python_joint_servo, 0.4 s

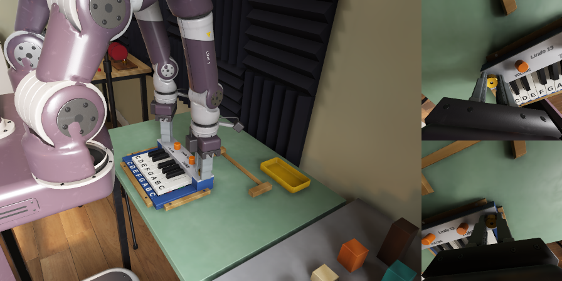R joints -14 26 33 108 0 13 -158, 373 -113 58, 0 0 -100, -14 -99 0, 23. L joints -15 21 40 102 1 16 156, 371 106 60, -1 0 -100, -60 -80 1, 23. Torso joints 698. Base. Camera 16 -668 541, 48 71 -50, 84 -54 5
right.servo_j([-0.238, 0.455, 0.569, 1.884, -0.006, 0.228, -2.758])
right.gripper.move(0.023)
left.servo_j([-0.257, 0.374, 0.701, 1.787, 0.021, 0.284, 2.729])
left.gripper.move(0.023)
torso.move(0.698)
base.move(0.000, 0.000, 0.000)

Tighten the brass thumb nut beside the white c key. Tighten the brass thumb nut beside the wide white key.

right.servo_j([-0.241, 0.455, 0.573, 1.881, -0.025, 0.223, -2.493])
right.gripper.move(0.012)
left.servo_j([-0.261, 0.376, 0.698, 1.786, -0.001, 0.289, 2.519])
left.gripper.move(0.012)
